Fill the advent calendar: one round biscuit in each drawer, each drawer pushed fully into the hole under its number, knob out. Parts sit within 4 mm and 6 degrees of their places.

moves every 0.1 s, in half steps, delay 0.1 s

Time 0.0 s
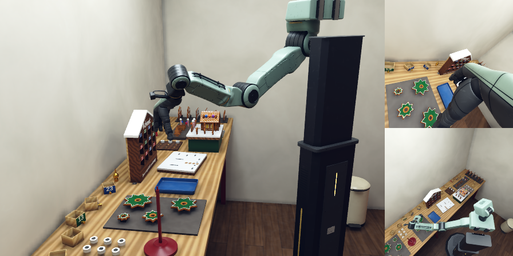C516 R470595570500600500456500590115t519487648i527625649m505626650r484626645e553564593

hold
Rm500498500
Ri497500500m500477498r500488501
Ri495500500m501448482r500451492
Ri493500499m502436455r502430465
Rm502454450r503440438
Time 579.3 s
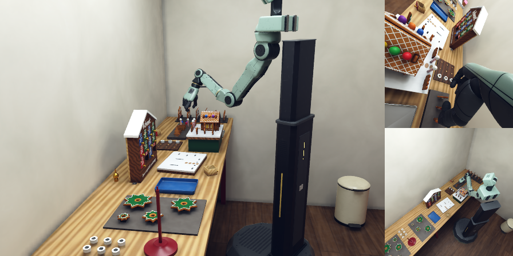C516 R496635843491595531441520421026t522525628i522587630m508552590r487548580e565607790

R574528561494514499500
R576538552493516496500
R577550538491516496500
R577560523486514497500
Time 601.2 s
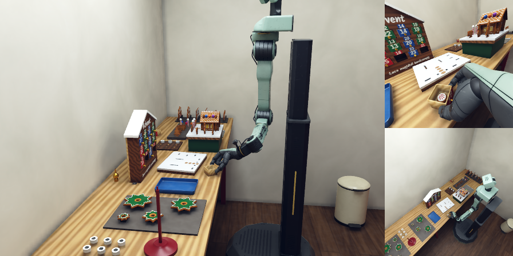C516 R527682683434571474464500593033t520520648i520592650m508552587r487549577e607628749

Rt501519497i502480497m500500496r500500497
Rm500500496r500500497
Rm500500496r500501497
Rm500500496r500501497
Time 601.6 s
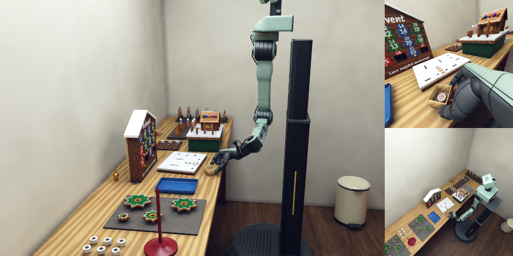C516 R527682683434571474464500593033t519520649i520592650m508553582r487549573e607628749

R500498500
R500492500498500501500m500500497r500501497
R502486500497500503500
R502474500t502520497m500501498r500501497
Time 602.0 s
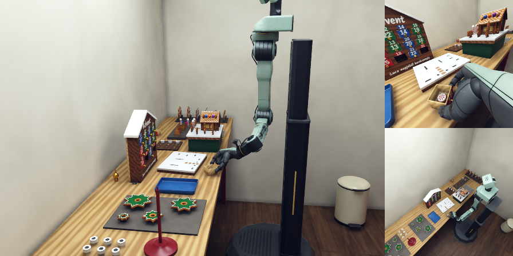C516 R527681683434570474464501593033t519520649i520591650m508553578r487550570e607628749

R500462500
R494462499
R486470499500502500500
R469476499500506502500
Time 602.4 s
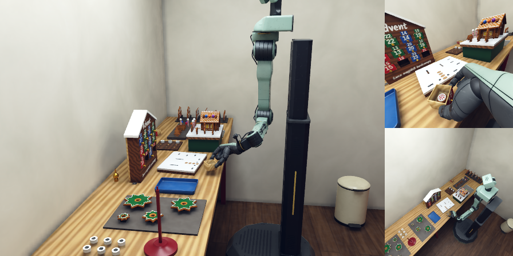C516 R526674683433570473464501593033t520520649i520592650m508554576r487551567e608628750

R453484499500510502500
R436490499502512500500
R422490499502514500500
R410490498500516500500
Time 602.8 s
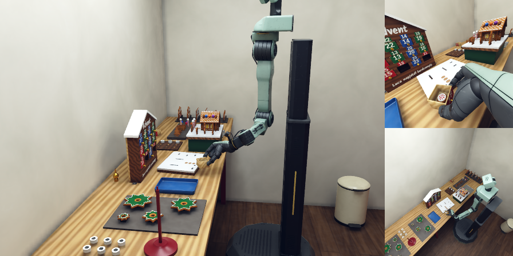C516 R514670683431570479471500596033t520520649i520592650m508554576r487551567e607629743

R404492497500518500500
R402492497500518500500
R402488498500518502500
R402486498500518502500
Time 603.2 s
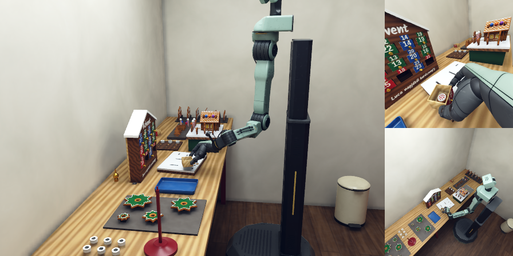C516 R492669683429570488484501599033t520520649i520592650m508554576r487551567e597629728

R402486497500520500500
R404486497500520500500
R406486496500516500500
R418486498500514500500
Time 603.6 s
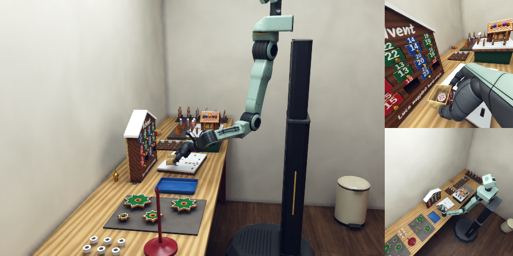C516 R471666683428570498498501600033t520521649i520592650m508554576r487551567e580625713

R432488500500512500500
R446494503
R457498506
R470498505
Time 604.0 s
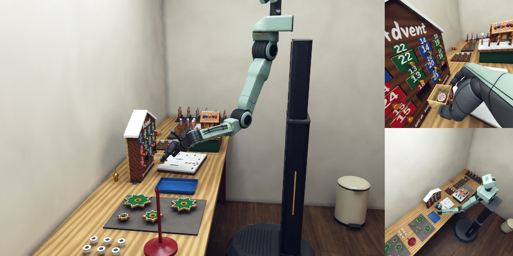C516 R456664683428570503505500600033t520521649i520592650m508554576r487551567e566618704

R481498503
hold
hold
R500498500
hold
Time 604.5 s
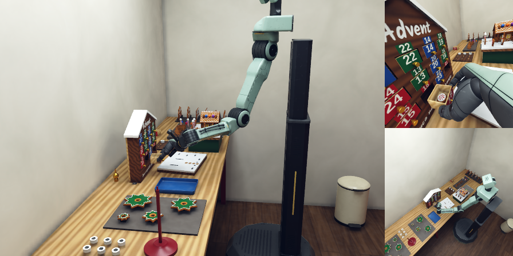C516 R452664684428570503504500600033t520520649i520592650m508554576r487551567e562616703

R498500500
R491504504499502504500
R484506506498502508500t503519497m500501499r500501500
R484508506499502512500
R486508505501500515500
